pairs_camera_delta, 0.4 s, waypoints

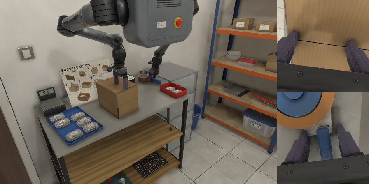R 123 -120 1781, -20 75 63, 72 -33 62, 54. L -116 -50 1261, 4 90 44, -64 -32 70, 94. Base. Camera 714, -3 -90 -44

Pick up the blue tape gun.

R: position x=+1 y=+8 z=+4 rotation rx=+0.5 ry=+0.5 rz=+0.1 | L: position x=+0 y=+2 z=+0 rotation rx=-0.1 ry=+0.0 rz=+0.0 | base forward=+0 left=+0 turn_left=+0.0
